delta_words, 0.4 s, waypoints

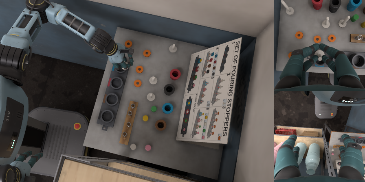R -351 947 -40, 0 100 0, 16 0 99, 112, tips 19 -66 131, 19 66 131, -19 66 131, -19 -66 131. L -51 1191 429, 43 90 -8, -20 0 -98, 0, tips 19 6 131, 19 -7 130, -19 -11 131, -19 14 131. Base. Camera 1295, -1 97 24, 100 1 0

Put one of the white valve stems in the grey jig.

R near 1 tipaway 0t500500500i500500500m500500500r500500500 L left 20 down 8 near 2 tipleft 1 open 1t500497499i500503499m500506498r500494498 B500500500
